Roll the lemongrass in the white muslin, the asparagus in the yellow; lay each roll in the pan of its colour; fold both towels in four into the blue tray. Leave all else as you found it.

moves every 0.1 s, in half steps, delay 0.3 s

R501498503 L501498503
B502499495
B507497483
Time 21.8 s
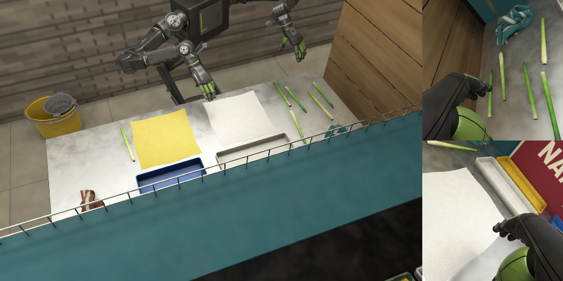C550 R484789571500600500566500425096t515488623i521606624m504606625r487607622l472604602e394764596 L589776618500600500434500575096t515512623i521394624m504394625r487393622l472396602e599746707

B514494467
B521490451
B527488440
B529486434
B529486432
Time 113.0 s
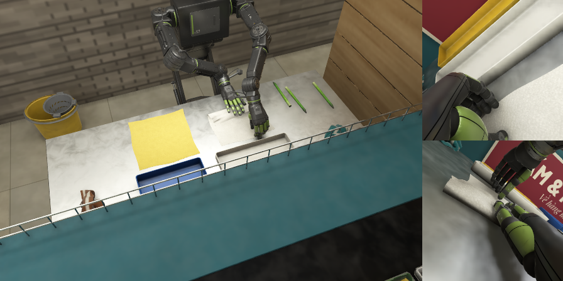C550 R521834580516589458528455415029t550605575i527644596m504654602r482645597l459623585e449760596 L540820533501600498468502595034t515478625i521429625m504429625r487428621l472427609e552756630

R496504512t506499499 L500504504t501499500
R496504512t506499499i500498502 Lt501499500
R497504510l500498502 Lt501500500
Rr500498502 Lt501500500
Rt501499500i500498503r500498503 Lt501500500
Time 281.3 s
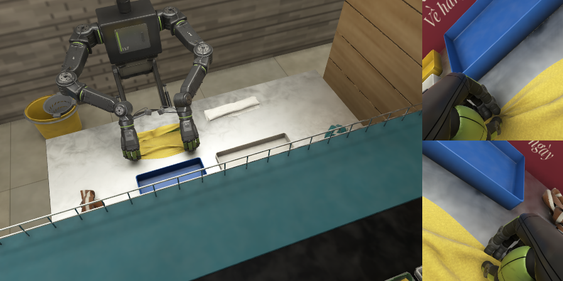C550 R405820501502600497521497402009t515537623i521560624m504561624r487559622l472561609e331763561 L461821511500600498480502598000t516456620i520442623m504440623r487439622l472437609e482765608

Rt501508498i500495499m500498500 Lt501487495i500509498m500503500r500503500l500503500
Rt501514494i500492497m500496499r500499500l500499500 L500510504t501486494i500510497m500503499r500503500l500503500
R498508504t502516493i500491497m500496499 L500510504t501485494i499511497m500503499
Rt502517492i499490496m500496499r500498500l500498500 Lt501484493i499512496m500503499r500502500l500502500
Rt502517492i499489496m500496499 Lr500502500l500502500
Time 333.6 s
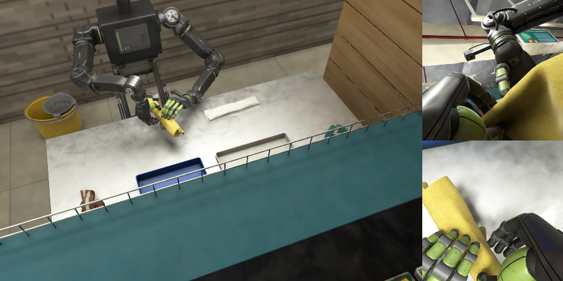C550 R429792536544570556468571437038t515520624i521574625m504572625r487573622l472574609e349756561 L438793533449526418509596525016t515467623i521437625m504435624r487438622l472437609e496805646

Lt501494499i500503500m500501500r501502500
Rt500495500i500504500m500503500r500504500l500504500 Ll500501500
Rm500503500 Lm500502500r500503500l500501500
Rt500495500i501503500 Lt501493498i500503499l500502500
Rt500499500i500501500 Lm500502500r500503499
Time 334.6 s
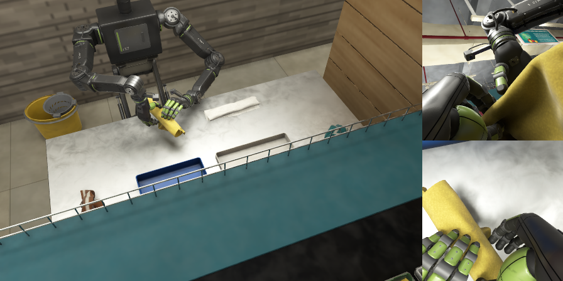C550 R429792536544570556468571437052t515513624i521580625m504579625r487580622l472582609e349756561 L438793533449526418509596525010t516465623i521441624m504439625r487440622l473440609e496805646

Lt500494499l500501500
Lm500501500
Ri500498500 Lt500493498i500502499
Lt500492498i500503499r501503499l500501500
Lm500501500
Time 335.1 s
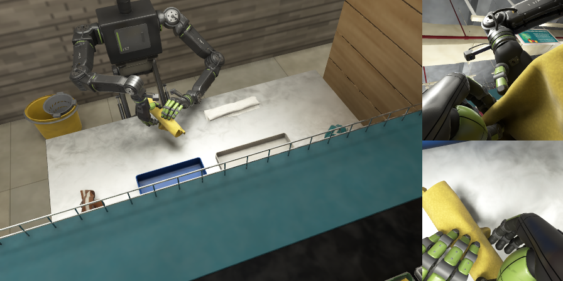C550 R429792536544570556468571437051t515514624i521580625m504579625r487580622l472582609e349756561 L438793533449526418509596525010t516465623i521442625m504439625r487441622l473441609e496805646

hold
Lr500504499
Rt499502501
Ri500498500 Lm500501500l500501500
hold
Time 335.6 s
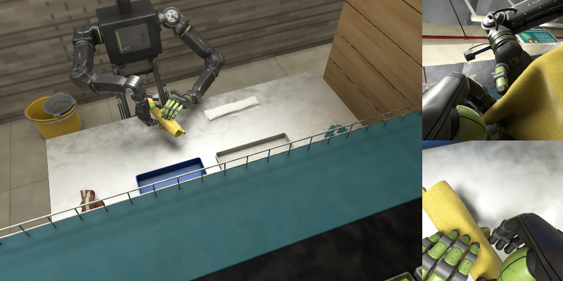C550 R429792536544570556468571437050t515514624i521580625m504579625r487580622l472582609e349756561 L438793533449526418509596525009t515465624i521442624m504440625r487440623l473442609e496805646

Rt499500500i500499500m500501500r500501500l501501500
R494492499 Li500503499
R489484492t500499499i500501500m500502500r500502500l500502500 Lm500501499
R482474482t500497499i500502500m500503500r500502500l500502500
R475464474t500498500m500502500l500501500 Lt500492498r501503499
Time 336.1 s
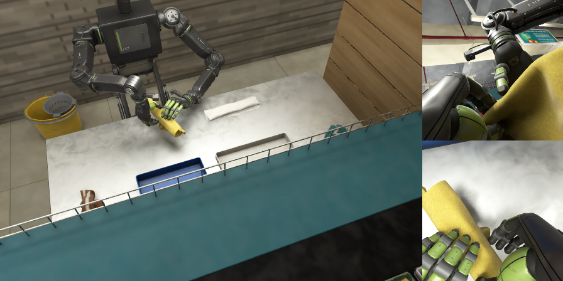C550 R429791536544570556468571437051t515514625i521579625m504580625r487580622l473583609e349756561 L438793533449526418509596525009t515465624i521442624m504440625r487441623l472443609e496805646

R466458471494496503500t500497500i500503500m500502500r500502500l500501500
R460462472490490506500l500501500
R457466475486486509500
R453468478483484511500 Lm500501500
R454470480481482510500
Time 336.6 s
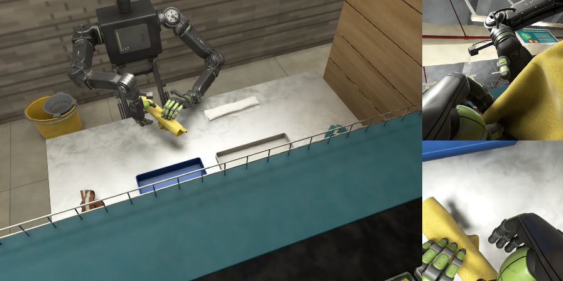C550 R423784530542572555468568434056t514511625i521582625m504583625r487583622l472585609e348752561 L438793533449526418509596525008t516464624i521442624m504441624r488443622l472443609e496805646

R452472479481482510500
R459476483484486510500
R470482489487490507500
R484490496494494503500
R494494499497498501500
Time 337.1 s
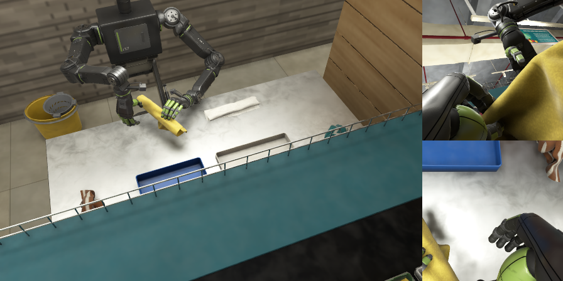C550 R410776523526584548474554420057t514511624i521583625m504583625r487583622l472586609e343745561 L438793533449526418509596525008t516464624i521442624m504441625r488443622l472443609e496805646

hold
hold
hold
R498498504
L499498502500498500500
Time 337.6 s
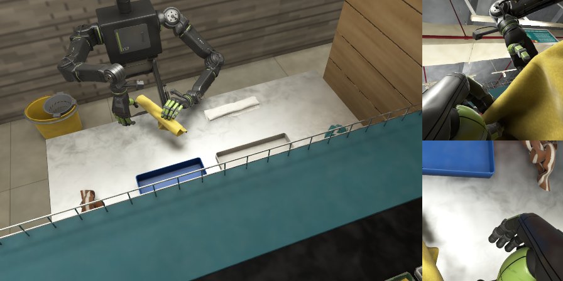C550 R407775522522586545475550417057t514511624i521583625m504583625r487583622l472586609e341743562 L438793533449526418509596525008t516464624i521442624m504441625r488443622l472443609e496805646

R495498502497498501500 L499498502504496497500
R493498501495496502500 L498498504509494496500
R491500500495494502500 L498498504514492494500
R489500499495492502500 L498496504518492491500
R486500497494490503500 L501496503519490490500
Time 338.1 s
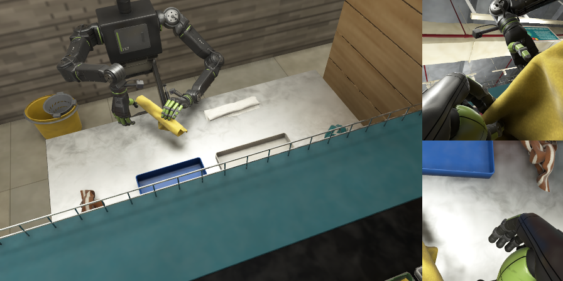C550 R407775521522587544476549416057t514511624i521583625m504583625r487583622l472586609e340743562 L438793533451529418510596527008t516464624i521442624m504441625r488443622l472443609e495806647

R483500498491490504500 L501496503519488490500
R485500499491492504500 L501498503522486489500e469528499
R485500499492492503500 L501498503522486489500
R486500497490490502500 L504498502522488489500
R486502497489490503500 L502500501523488490500r500502499
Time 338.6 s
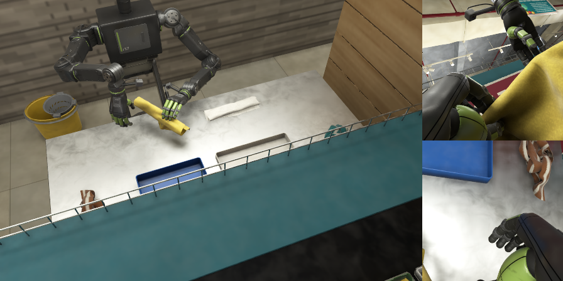C550 R403776520516590540481543412057t514511624i521583625m504583625r487583622l472586609e337743561 L438794533461546420514588544008t516464624i521442624m504441625r488443622l472443609e491811649

R485502499491490504500 L502496501522488489500
R483500498492492503500 L502498501522488489500e496490473
R485498499492492503500 L502498501523488487500
R486500497490490502500 L502498501523488487500e505478469
R486500497490490502500 L501498503522490489500m500501500
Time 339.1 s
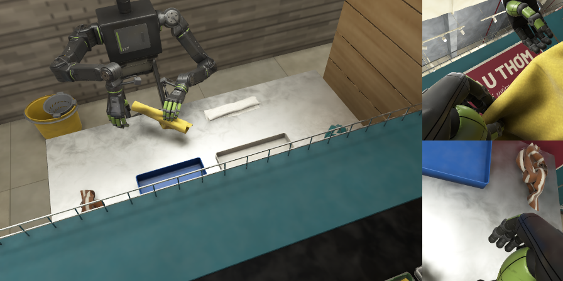C550 R399777519509594533489534407057t514511624i521583625m504583625r487583622l472586609e331744562 L440795533477567430516574565008t516464624i521442624m504441624r488443622l472443609e486813644

R485502499492492503500 L502498501522490489500e511466465
R485500499492492503500 L502498501523490490500i500504499l500501500e518456462
R485500499490490502500 L503498499524490488500t500492497e520448461
R485500499490490502500 L502500501523490487500e516446461
R485502499490490502500 L502500501523492487500i499505499e513446462
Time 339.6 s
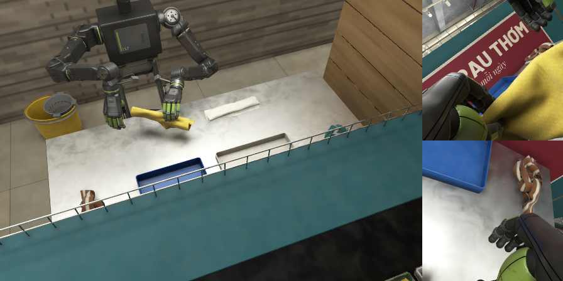C550 R395777518505596527495527404057t514511624i521583625m504583625r487583622l472586609e327744562 L441795533491581442516559579008t516464624i521442625m504441625r488443622l472443609e487808638

R485502499490492502500 L502500501524492488500e512446464
R485500499490492502500 L503498499523492490500e507442461
R485498499490490502500 L503498499523492490500e500446462
R486500497490492502500 L503500499523492490500t500492498
R488500498491492500500 L502500501522494489500e492454469
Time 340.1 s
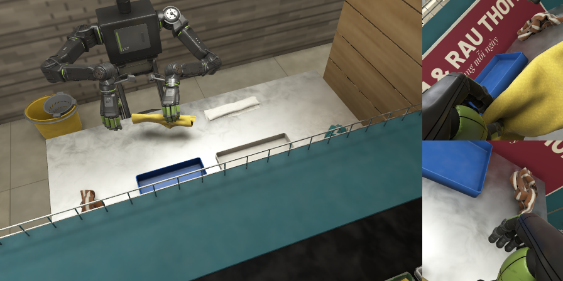C550 R391778516502598518503518402057t514511624i521583625m504583625r487583622l472586609e322745563 L442797534505592461515538591007t516463623i521441625m504441625r488443622l472444609e491794628

R489500499493492501500e486512502 L502500501519494490500e496452473
R491498500495494502500 L503496499515496492500m500502499
R493500501496496500500 L502498501509498496500i500506498
L501498503504498497500
Lm500501500
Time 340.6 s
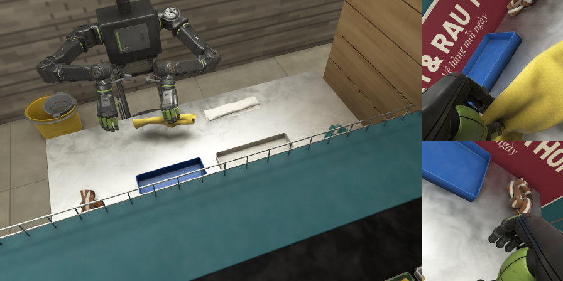C550 R388779515499599510511510401057t514511624i521583625m504583625r487583622l472586609e316747564 L443798534516597481511518598007t516463624i521441625m504441625r488443622l472444609e490781619

L501496503500500500500
hold
Ll500501500
hold
R502498505
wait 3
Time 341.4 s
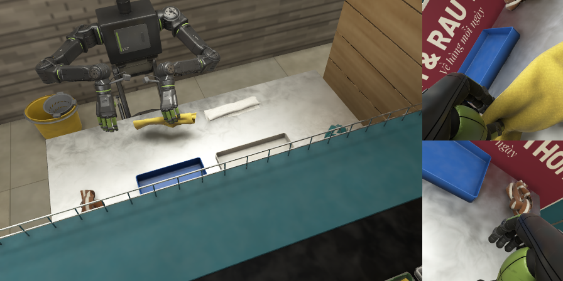C550 R387779514500600508512508401057t514511624i521583625m504583625r487583622l472586609e315748564 L443798534518597484510514598007t516463624i521441625m504442625r488443622l472444609e489779617

hold
hold
hold
hold
R501496503
hold
hold
R501498503
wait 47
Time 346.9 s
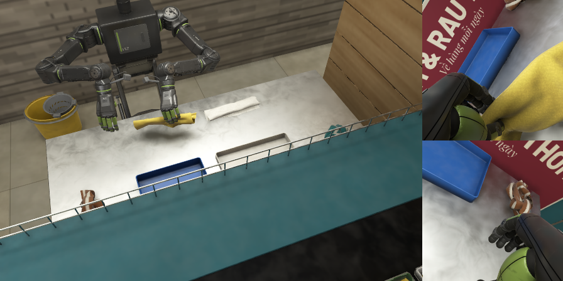C550 R387779515499600508512508401057t514511624i521583625m504583625r487583622l472586609e315747564 L443798534518597484510514598007t516463624i521441625m504442625r488443622l472445609e489779617

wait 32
L501498503502500501500
L499500506504500500500
L499500511509498500500
L499500511512498499500
L499500511512498499500
L501502512512498499500
L501500512512498499500
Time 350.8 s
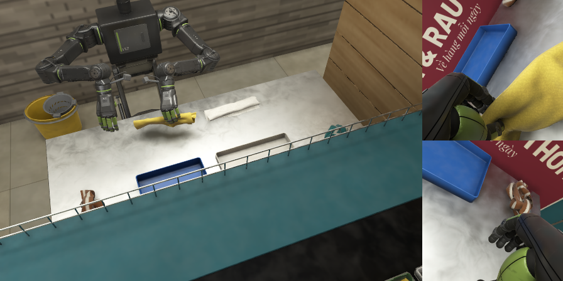C550 R387779515499600508512508401057t514511624i521583625m504583625r487583622l472586609e315747564 L443798535518598489510510599007t516463624i521441625m504442625r488443622l472445609e489778617

L501500512512498499500
L501500512512498499500
L501502512511498501500
L501502512511498501500
L501500512512498499500
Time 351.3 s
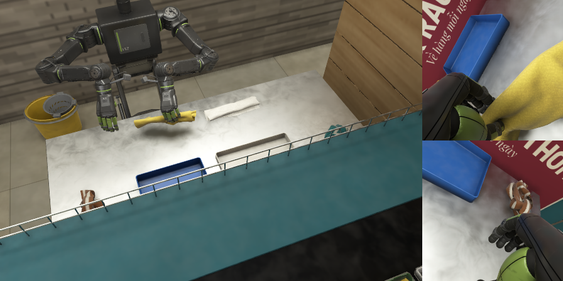C550 R387779515499600508512508401057t514511624i521583625m504583625r487583622l472586609e315747564 L443799538519598500508499600007t516463624i521441625m504442625r488443622l472445609e487776615

L501500512512498499500
L499500511512500499500
L499502511512500499500t500494499i500504499
L501502512512498499500
L501502512512498499500t500493498i500505499
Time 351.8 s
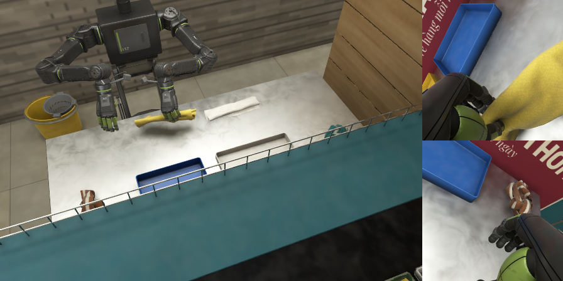C550 R387779515500600508512508401057t514511624i521583625m504583625r487583622l472586609e315747564 L443800541519598511506488599007t516463624i521441625m504442625r488443622l472445609e486775613

L502502510511498501500t500491497i500507498m500502500l500501500
L501502512512498502500t500490497e497486494
L501502512512498499500e498482495
L500504509512498499500t500493498i499506498e495484493
L500506509513498500500e493484492
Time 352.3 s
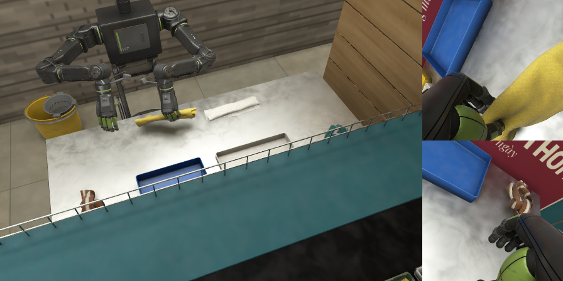C550 R387779515500600508512508401057t514511624i521583625m504583625r487583622l472586609e315747564 L443802544518596523505476597007t516463624i521441626m504442625r488443622l472445609e484773611

L501506507513498500500e493484492
L501506507513498500500t500492497
L502508505513498500500e490490493
L501508503513498500500t500493498
L499510502512500502500
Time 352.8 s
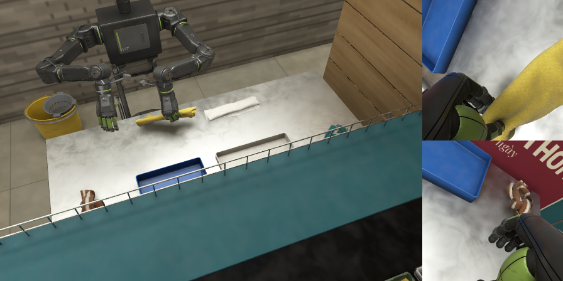C550 R387779515499600508512508401057t514511624i521583625m504583625r487583622l472586609e315747564 L443803546518592534503465594007t516463624i521441626m504442625r488443622l472445609e483769610

L499510502511500501500
L501510503511498501500e489492492
L500510500509500500500t500491497i500507498e490486493
L501510498509500500500t500490497m500502499e487488491
L501508498509500500500t500493498i500505499m500501500e483492489
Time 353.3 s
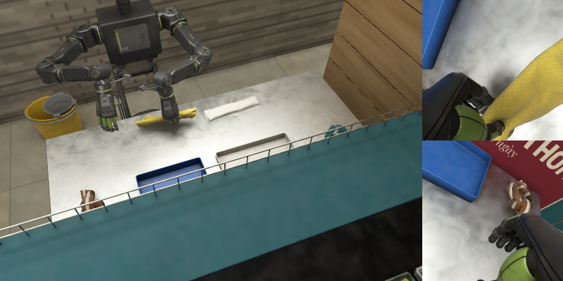C550 R387779515500600508512508401057t514511624i521583625m504583625r487583622l472586609e315747564 L443806546517588545502454589007t516464624i521441626m504443625r488444622l472446609e480768608

L501508498509500500500e484496492
L502508496507500499500e484494492
L501508498506500501500t500492498i500507498m500502499e485492490
L501508498506500501500t500490497l500501500
L500508496i499508498
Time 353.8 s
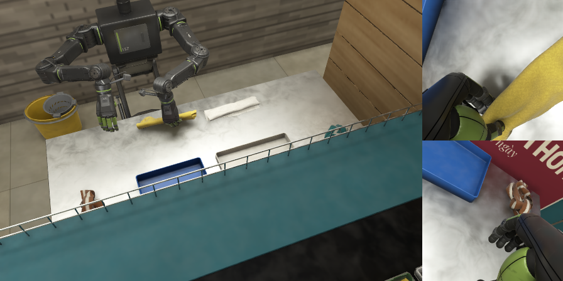C550 R387779515500600509512509401057t514511624i521583625m504583625r487583622l472586609e315748564 L443810545517583553502446584007t516464624i521441626m504442625r488444622l472446609e476765605

L500508496503498499500t500492498i499506498
L502508496503498499500
L500508496504500502500
L500506496t500491497i500507498
L501506494502500501500t500490497
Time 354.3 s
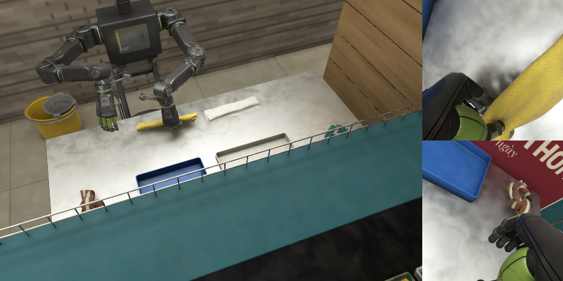C550 R387779515500600508512508401057t514511624i521583625m504583625r487583622l472586609e315748564 L443812544517581556501442582007t516464624i521441626m504443625r488444622l472446609e473764603

L501504494
L501504494t500492498i500506498
L501504494
L501504494t500491497i499507498
L501504494t500490497
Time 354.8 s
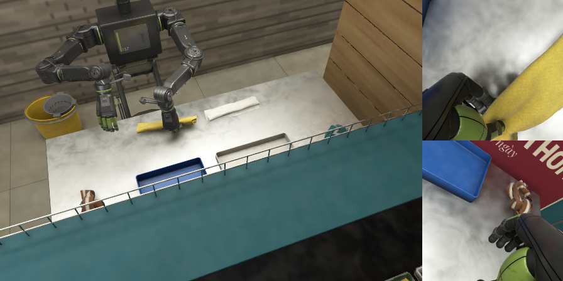C550 R387779515500600508512508401057t514511624i521583625m504583625r487583622l472586609e315748564 L443814542516580558502441581007t516464625i521441626m504443625r488443622l472446609e470765602

L501504494t500488496i499508497m501503499
L501506494
L501506494t500490497i500507498m500502499
L500504496t500492497i500506498
L501502498
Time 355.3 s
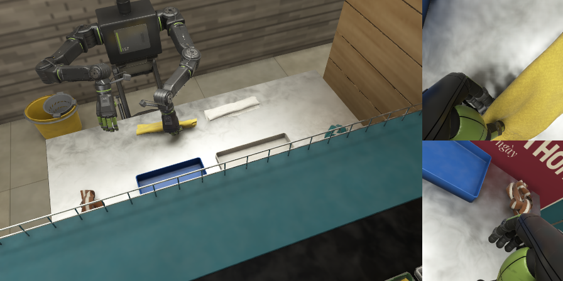C550 R387779515500600508512508401057t514511624i521583625m504583625r487583622l472586609e315748564 L443816539516580558502441581007t516464625i521442626m504443625r488443622l472446609e467765601

Lt500490497
Lt500491498
hold
hold
Lt500489497
